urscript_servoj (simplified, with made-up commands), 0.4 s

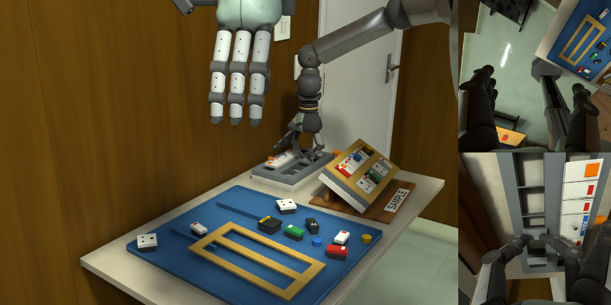R joints 68 74 -97 78 -62 0 117, 433 -574 65, 0 0 -100, 92 -39 0, 15, tips 0 -18 144, 23 103 129, 0 15 145, -23 102 129. L joints -26 137 49 124 -74 40 -110, 415 249 457, 0 0 -100, 0 -100 0, 126, tips 0 76 145, 23 -74 147, 0 -74 147, -23 -74 147. Torso joints 892. Base. Camera 279 814 598, 27 -90 -35, -96 -28 -2
right: servoj([1.1908, 1.2957, -1.6858, 1.3555, -1.0786, 0.0043, 2.0343])
right: rq_move(224)
right: set_thumb([0.000, -0.018, 0.144])
right: set_index([0.023, 0.103, 0.129])
right: set_middle([0.000, 0.015, 0.145])
right: set_ring([-0.023, 0.102, 0.129])
left: servoj([-0.4547, 2.3825, 0.8631, 2.1648, -1.2897, 0.6985, -1.9186])
left: rq_move(0)
left: set_thumb([0.000, 0.076, 0.145])
left: set_index([0.023, -0.074, 0.147])
left: set_middle([0.000, -0.074, 0.147])
left: set_ring([-0.023, -0.074, 0.147])
set_torso([0.892])
set_base([0.000, 0.000, 0.0000])

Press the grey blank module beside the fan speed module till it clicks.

right: servoj([1.1733, 1.2782, -1.6942, 1.3327, -1.0554, 0.0121, 2.0289])
right: rq_move(213)
right: set_thumb([0.000, -0.020, 0.146])
right: set_middle([0.000, 0.021, 0.148])
right: set_ring([-0.023, 0.103, 0.129])
left: servoj([-0.4600, 2.3939, 0.8641, 2.1519, -1.2888, 0.7030, -1.9217])
set_torso([0.890])
set_base([0.000, 0.000, 0.0005])
